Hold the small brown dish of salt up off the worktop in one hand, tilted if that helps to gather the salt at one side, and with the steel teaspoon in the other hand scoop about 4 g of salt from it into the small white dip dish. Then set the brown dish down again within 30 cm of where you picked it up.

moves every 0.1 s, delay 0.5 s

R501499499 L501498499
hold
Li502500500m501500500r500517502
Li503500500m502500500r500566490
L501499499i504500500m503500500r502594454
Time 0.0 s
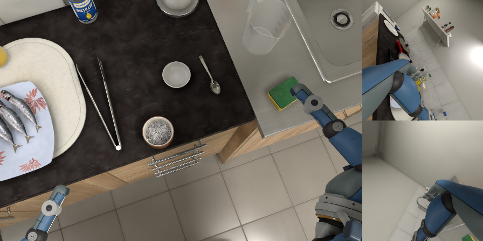C575 R576642305471501596596499530154t526483696i537667699m507668700r478668694e606553232 L419670257510502599598485490154t526517696i537333699m507332700r478331694e448566190

Lm503500500r504580417
Lr504538426
hold
Lr500500488
hold
Ri499500500m500497500
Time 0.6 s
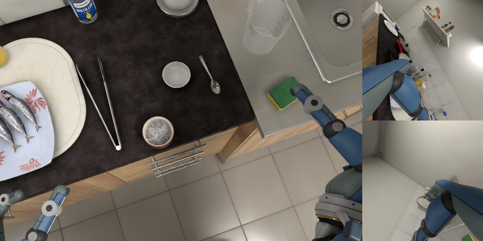C575 R576642305471501596596499529154t526483696i537667699m507668700r478668694e606553232 L419670257510502599598485490154t526517696i541333699m510332700r480428648e448566190

Ri496500500m500469498r500484502
Ri493500499m501430477r500434490
Ri491500499m503414440r502406454
Rm503437432r504419417
Rm503473451r504462426
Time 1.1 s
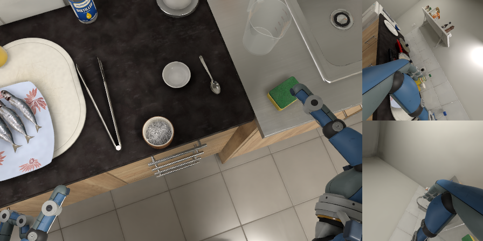C575 R576642305471501596596499529154t526483696i537667699m507667700r478668694e606553232 L419671257510502599598485490154t526518696i541333699m511332700r481436607e448566190

hold
Rm500498490r500500488
Rm500500493
hold
R500500499500499499500t500507502i500485502 L503499500499500501500t500493502i500511501m500507500
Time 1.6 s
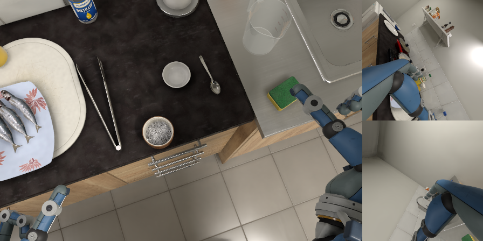C575 R576642305470502596596500530111t526482696i527667697m510571631r481564619e606553232 L419671257510502599598485490154t526518696i541333699m511332700r481436607e448566190

R498504501500497497500t500512502i500481502e488502499 L507502503497501501500t500489502i500516501m500512500
R496511506500493493500i500483501e474502495 L515508508494502502500t500489501m500512500
R492519512500489488500t500512500i500487500e465506497 L526515515490503504500t500488500i501511500m500512500
R488528517500484483500t500510499i500487500e463512504 L536522522486505506500t500490500i500505500m500512500
R485536522499480478500t500510499i500487500e465520511 L546528529481506507500t500490500i500505500m500510500
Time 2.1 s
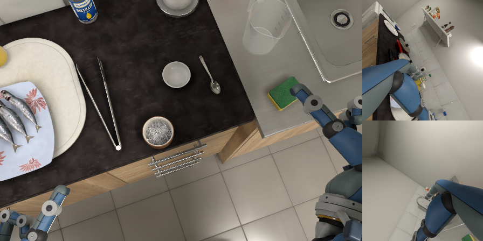C575 R576642305470501596596499530107t527483697i527663698m511570620r481564607e606553232 L419671257510502599598485490154t526517697i541336699m511334700r481436607e448566190

R483541526499477475500t499511500i499487500e467525515 L553531534478507508500t500495500i500503500m500505500
R481544527498475473500t499513500i499488500e468527515 L557533536476508509500t500496500m500502500
R480545528498475472500t500513500i500488494 L558535536476508509500t500496500i500503500m500503500r500500499e548491502
R479545527498475472500t500511500i502488487e479526516 L557535537475508509500t500499500i500501500m500501500r501500500e532492498
R477544528499475471500t500511500i504487480e484526516 L557536537475508509500r501500500e520495497
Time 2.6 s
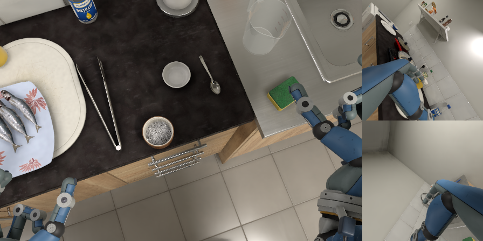C575 R571650309456507590588484544074t527503698i527636700m511570620r481564607e595556232 L428678263514515598599489488118t527498698i542354700m511354699r481436607e458566194

R476544528499475471500t500511496i503490485e484525514 L557535538475508509500i500499500r500500501e513498499
R476544529499475471500t501511491i502490492e480525511 L558536537475509509500r499500500e506503503
R476543529499476471500t502511483i501491498 L557536537476509509500e500509508
R474543529499476471500t503509482i501494500 L555535536477509508500e497515513
R473543529499476471500t502511487i501495500 L552535534478509507500e501520517
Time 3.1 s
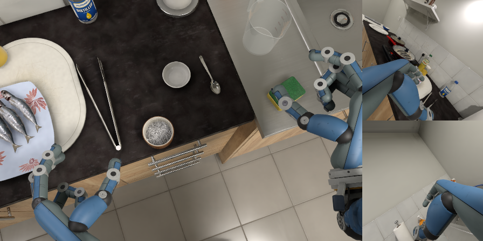C575 R561669320433527569557458571046t526521698i529615686m511570620r481564607e585567239 L450694277519546587598496481111t527493698i542357700m511357700r482436606e476563195

R472542529500476471500t501509494 L547533531481508506500e498524520
R471543529500476471500t500508498e485526510 L540530526484507505500e491528521
R471542529500476471500t500506500e486528510 L532525520488506504500e484528520
R470542529501476471500t500506500e493527513 L522518514491504503500e482525517
R470542529501475471500t500504499i500498499m500500499r500501499e497528515 L513511508e484520513
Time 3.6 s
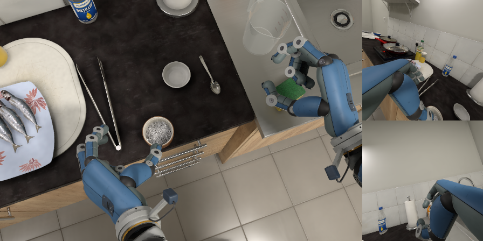C575 R551688331428554544510446584022t529538678i532603679m511570620r481564607e578576243 L471710290519573566596500472111t527494698i542356700m511356699r481436607e479565197

R469542529502475471500t500501500i500499500m500500501e494533515
R469542529502476471500t500500499i500497499m500500499 L502502500
R469542529502476471500t501504499i501494498m500500495r500500496 L500499499500501500500
R468540528503476472500t500501500i500501500m500500501r500500501 L499499499
R468539527503477473500m500500502
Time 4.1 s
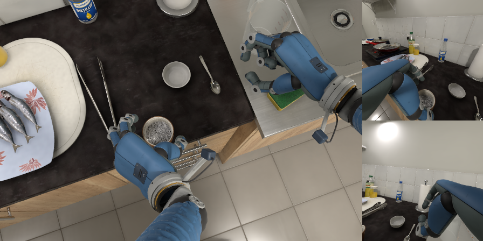C575 R540708341442579519461452579010t529549676i532601678m511570619r481564607e574586247 L484721298518585550594501466112t527494698i542356700m511356699r481436607e477573203

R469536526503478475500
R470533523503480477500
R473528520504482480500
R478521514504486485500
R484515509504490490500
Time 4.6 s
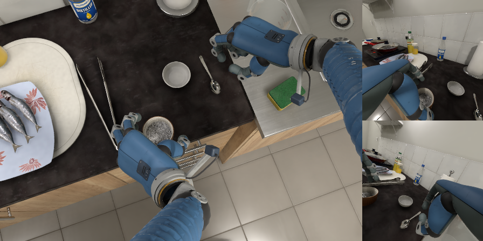C575 R532724350468595503425473561007t530551675i532598677m511570618r481565605e570598252 L485722298518585550594501465112t527494698i542356700m511356699r481436607e476574204

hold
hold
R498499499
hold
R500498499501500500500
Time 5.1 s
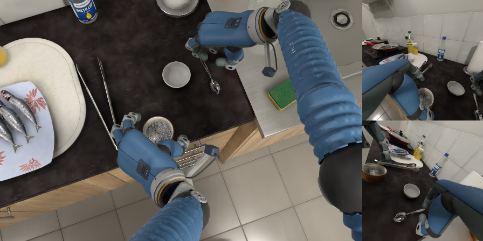C575 R523738359498600498407499537009t530550676i532601678m511570620r481565607e566625256 L485722299518585550594501465112t527494698i542356700m511356699r481436607e476574204

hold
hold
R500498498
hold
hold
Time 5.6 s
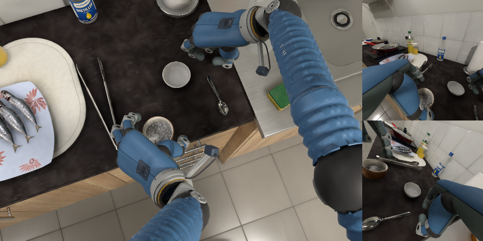C575 R522739360500600500406500535009t530550676i532601678m511570620r481565607e565626256 L485722298518585550594501465112t527494698i542356700m511356699r481436607e476574204

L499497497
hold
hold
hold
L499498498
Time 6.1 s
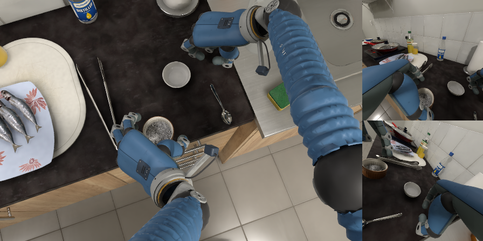C575 R522739360500600500406500535009t530550676i532601678m511570620r481565607e565627256 L485722298518585550594501465112t527494698i542356700m511356699r481436607e476574204

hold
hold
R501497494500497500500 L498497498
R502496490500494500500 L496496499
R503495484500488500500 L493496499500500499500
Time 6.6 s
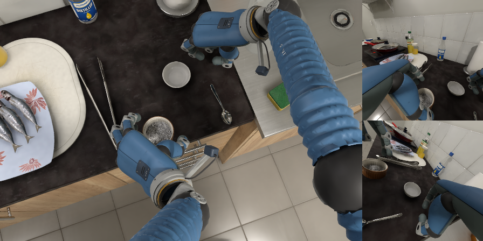C575 R522739360500600500406500535009t530550676i532601678m511570620r481565607e565627256 L485721298518585550594501465112t527494698i542356700m511356699r481436607e476573203

R503493478500484500500 L491499499
R503492473500479500500 L491502498
R503492470500477500500 L493505498
R504494468499475500500 L496504498
R505496468499475500500
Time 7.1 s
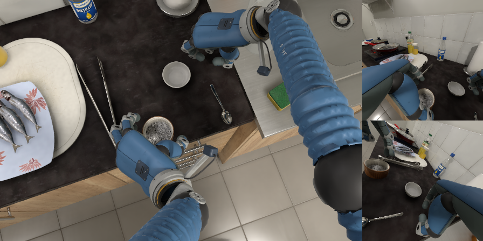C575 R522738358500600500405500530009t530550676i532601678m511570620r481565607e565626256 L484721298518585550594500465112t527494698i542356700m511356699r481436607e475573203

R505499467498475500500
R505502468498475500500
R504504468498476500500
R504505470498477499500
R503504475499481499500
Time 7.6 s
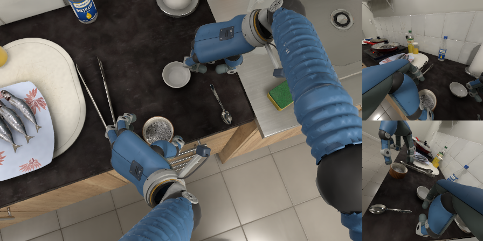C575 R523737348500600502400500500009t530550676i532601678m511570620r481565607e566624256 L481722298519585549594500465112t527494698i542356700m511356699r481436607e473574203

R502503481499486499500
R501501487499491500500
hold
hold
R500498497499500500500
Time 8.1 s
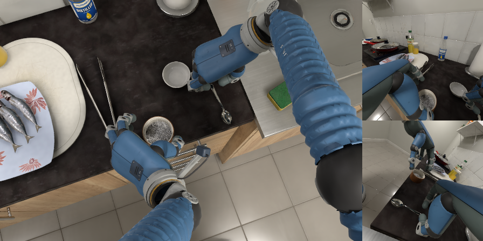C575 R525739338500600501405500470009t530550676i532601678m511570620r481565607e566626256 L481722298519585549594500465112t527494698i542356700m511356699r481436607e473574203

hold
hold
hold
R501498496
R502498494
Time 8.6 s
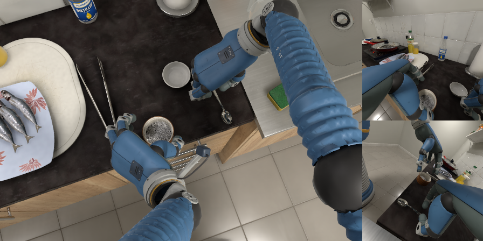C575 R526740335500600501407500462009t530550676i532601678m511570620r481565607e566627257 L481722298519585549594500465112t527494698i542356700m511356699r481436607e473574203

R502500494
R501502495
R501505497499500500500
R500506498
R500506498
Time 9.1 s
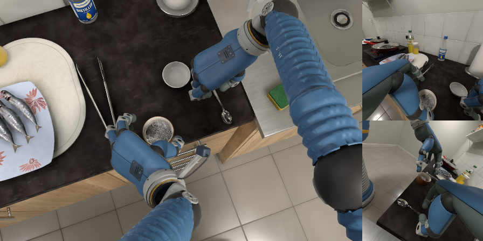C575 R526740335500600500407500463009t530550676i532601678m511570620r481565607e566627257 L481722298519585549594500465112t527494698i542356700m511356699r481436607e473574203

R500506498
R500505497
R500506497
R500506497
R500506498
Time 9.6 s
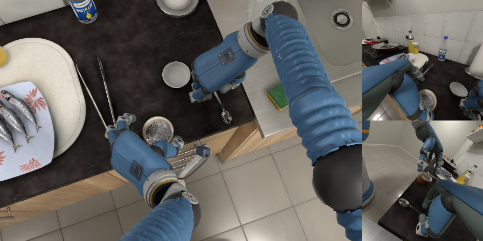C575 R526742334500600499407500462009t530550676i532601678m511570620r481565607e566629257 L481722298519585549594500465112t527494698i542356700m511356699r481436607e473574203

R501498497
hold
Ri499501502
hold
R500498498
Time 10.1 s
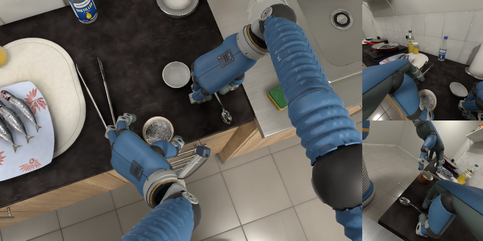C575 R526744334500600499407499462009t530550676i532600677m511570620r481565607e566631257 L481722298519585550594500465112t527494698i542356700m511356699r481436607e473574203

hold
Rt500503500i500498501
R500500498t500505500i501495500 L500500499
R500501498 L500502499
R501502498t500503500i501495500 L501506500
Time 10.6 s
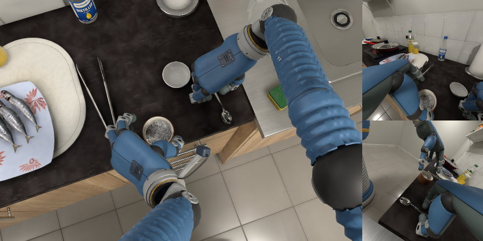C575 R526744334500600499407499462009t530550676i532600678m511570620r481565607e566630257 L481722298519585549594500465112t527494698i542356700m511356699r481436607e473574203

Rt500502500i500496500 L502510501
Rt500502500i500496501 L503513501
Rt500503500i500496501 L504516501
Rt500503500i500497501 L504516502
Rt500504500i500496501 L504516502
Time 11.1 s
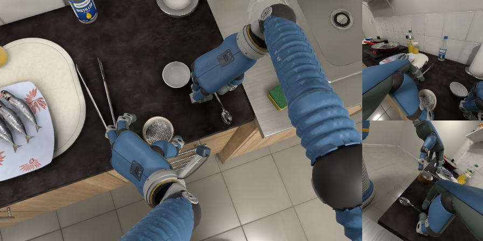C575 R525744334500600499407499462002t530555676i533596678m511570620r481565607e566631257 L481723298519585549594500465112t527494698i542356700m511356699r481436607e473574204

Rt500504500i500496501 L504516502
Rt500504500i500496501 L504515502
Rt500504500i500497501 L503513501
Rt500500499i500500501 L502510500
Rt500502498i500498499m500500497r500500497
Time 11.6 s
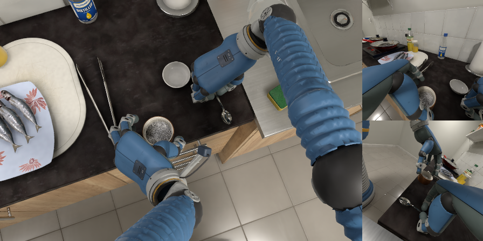C575 R526744334500600499407499463000t530559676i533589678m511570620r481565607e566631257 L483729299519585549594500465112t527494698i542356700m511356699r481436607e474580207

Rm500500495r500500495
Rt500504499i500497499
Rm500500496r500500496
hold
L500499499
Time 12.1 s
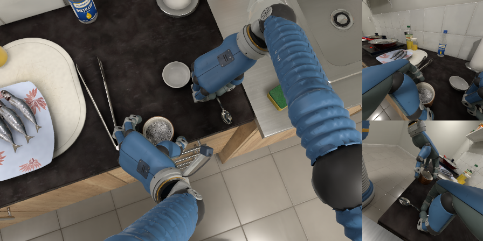C575 R526744334500600499407499463000t530561676i533586678m511570619r481565606e566631257 L484734300519585549594500465112t527494698i542356700m511356699r481436607e475585210

hold
hold
hold
L500499499
hold
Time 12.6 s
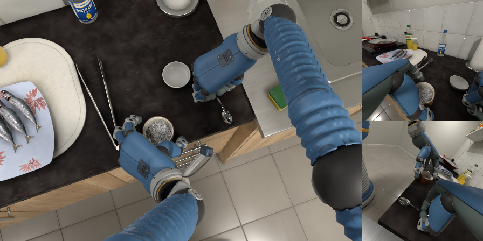C575 R526744334500600499407499463000t530561676i533586678m511570613r481565600e566631257 L484735300519585550594500465112t527494698i542356700m511356699r481436607e475585210

hold
R501500497 Lt500494500i500507500m500507500
R501498497 Lt500489500i500512500m500512500
R501496497 Lt500489500i500512500m500512500
R501493497 Lt499490500i500512500m500512500
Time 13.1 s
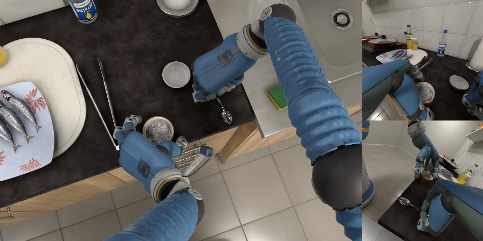C575 R526744334500600499407499463000t530561676i533586678m511570613r481565600e566631257 L484735300519585550594500465112t527494698i542356700m511356699r481436607e475585210

R501490498 Lt499491500i500512500m500512500
R500486498 Lt500491500i500511500m500510500
R499485498 Lt500499500i500499500m500500499
R499485497 Lt501492500i500501500m500501499r500499496
R500485498 Lt501485498i499504499m500504498r501500495
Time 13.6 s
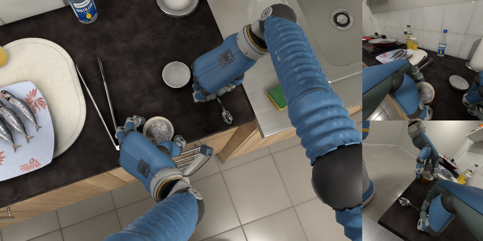C575 R526744334500600499407500463000t530561676i533586678m511570613r481565600e566630257 L484735301519585549594500465089t527484698i542368700m511368700r481436607e475585210

R500485498m500500499r500501499 Lt501484499i499507499m500506499
R500485498 Lt501483498i499510499m500509499r500500495
R500484497 L500496499m500510498r500500495
R500482497 L500491499
R499478498 L500485498r500499496
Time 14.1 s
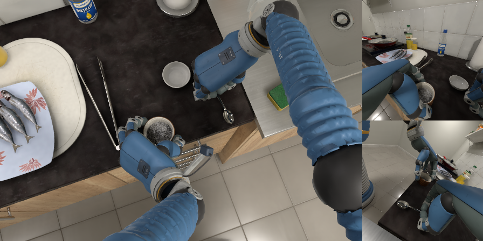C575 R526739334500600500407500462000t529562676i534585678m511570613r481565600e565627256 L484735300519585549594500465081t527480698i542373700m511373699r481435603e475585210

R495472498500502500500 L499476498500501500500r500499496
R490468498500504501500 L497470497499502499500
R479462499501507502500 L494466497497504497500m500508499r500499496
R468458500502511504500 L489466495494506495500
R456456501502514505500 L485467493491509492500
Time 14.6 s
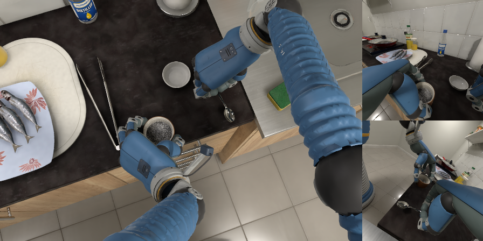C575 R526734334500600500407500463000t529562676i534585678m511570612r481566599e564623255 L484734301519585550594500465080t526480698i542374700m511374699r482435597e475584210

R448455502503517506500e493473488 L480470492489512489500r499498498
R446457502503518507500e499469490 L479473491488513488500
R447458502503518507500e506466492 L479477490487514487500
R454462501503516506500e508471494 L483478492489512489500e493483484
R462468501502513506500e509479497 L487480495492510491500e482494489
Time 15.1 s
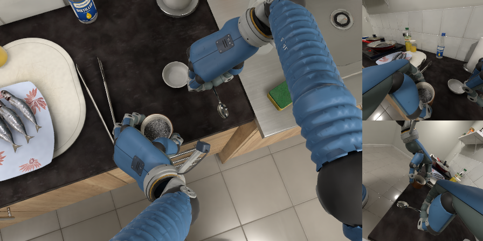C575 R518720335496600501404497472000t529562676i534585678m511570612r481566599e560613251 L482723299524586544592494460080t526480698i542374700m511374700r482433591e470573202

R470473501502511505500e509486500 L491482498495508494500
R474477501502509505500e509491502 L492486498495507495500
R475478501502509505500e508492502 L492490497494507495500e430525490
R472477499502510505500e509491501 L491491496493508493500e414538487
R466474497502511506500e510488501 L490491495491510491500e409549486
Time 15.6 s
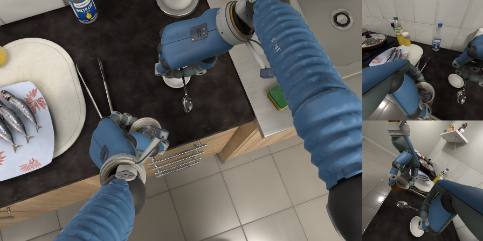C575 R498706336490599506401491494000t529562676i534585678m511570612r481566599e560598245 L476715295545586524581472448080t526480698i542374700m511374700r481432590e460563192

R464476493502511505500e510487500 L490491496490513489500e408562487
R466481487502510505500e509487499 L490492496488514487500e415572491
R472490481502508504500e507489498 L490494498487516485500e429578497
R481500475 L490495498486516484500e446579504
R489506475 L491496499486516484500
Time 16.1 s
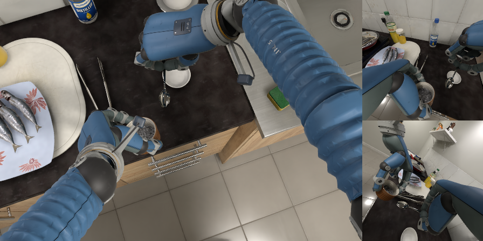C575 R486698337486599509401485507000t529562676i534585678m511570612r481566599e562589242 L473711295553584511573462444080t526480698i542374700m511374700r481432590e437569187

R496508478 L492496499487516484500
R499505484 L493497499487516484500
R501502491499500501500 L494498499487516485500
R501500495 L495498499487515485500
L496498499488514487500
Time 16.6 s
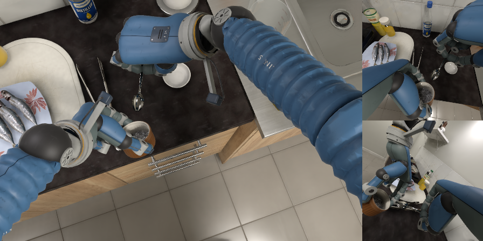C575 R475695331483598514403481518000t529562676i534585678m511570612r481566599e565581239 L469709293566574485554440441080t526480698i542374700m511374700r481432590e412593185

L498498499490511489500e525552533
L499498498493508491500
L500498497495505494500
R502498498 L501498497497503497500
hold
